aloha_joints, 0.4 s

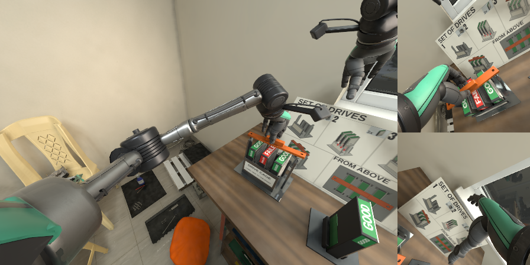R joints 111 24 -75 56 -124 98 -141, 673 -223 345, -16 -18 -97, 94 -32 -10, 96, tips 15 -30 112, 21 124 112, 4 124 114, -13 125 110, -29 121 89. L joints 80 14 -60 88 47 -82 34, 580 -59 201, 0 1 -100, -89 46 0, 7, tips 17 -36 124, 21 -59 126, 4 -58 125, -13 -55 122, -28 -53 109. Torso joints 210. Base. Head 22 28. Camera 159 34 512, 73 33 -60, 37 -93 -6
[1.395, 0.244, -1.055, 1.532, 0.812, -1.433, 0.593, 0.08, 0.017, -0.036, 0.124, 0.021, -0.059, 0.126, 0.004, -0.058, 0.125, -0.013, -0.055, 0.122, -0.028, -0.053, 0.109, 1.937, 0.412, -1.317, 0.975, -2.157, 1.708, -2.464, 1.00, 0.015, -0.030, 0.112, 0.021, 0.124, 0.112, 0.004, 0.124, 0.114, -0.013, 0.125, 0.110, -0.029, 0.121, 0.089, 0.210, 0.000, 0.000, 0.000, 0.384, 0.489]

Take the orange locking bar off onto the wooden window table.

[1.403, 0.301, -1.036, 1.773, 0.840, -1.581, 0.727, 0.00, 0.018, -0.065, 0.111, 0.019, -0.039, 0.118, 0.004, -0.048, 0.121, -0.012, -0.049, 0.119, -0.028, -0.054, 0.109, 1.934, 0.413, -1.317, 0.978, -2.157, 1.707, -2.462, 1.00, 0.015, -0.031, 0.113, 0.021, 0.124, 0.112, 0.004, 0.124, 0.114, -0.013, 0.125, 0.110, -0.029, 0.121, 0.089, 0.211, 0.000, 0.000, 0.000, 0.384, 0.488]
